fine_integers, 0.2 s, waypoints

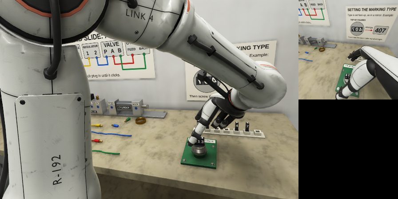R 511 -201 1001, 14 54 -83, 97 -25 0, 136, tips 21 -16 175, 34 149 177, 9 149 178, -14 57 94, -31 55 84. Base. Camera -80 -171 1331, 92 20 -33, 18 -98 -11
51054,-20077,100102,-21349,-16526,-6551,13630,2088,-1564,17504,3372,14880,17671,870,14922,17779,-1391,5737,9381,-3059,5508,8439,0,0,0

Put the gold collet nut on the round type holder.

52274,-18923,100113,-21916,-16188,-6398,12528,2088,-264,17604,3372,13680,17771,870,14122,17779,-1395,5748,9325,-3030,5499,8439,0,2,0
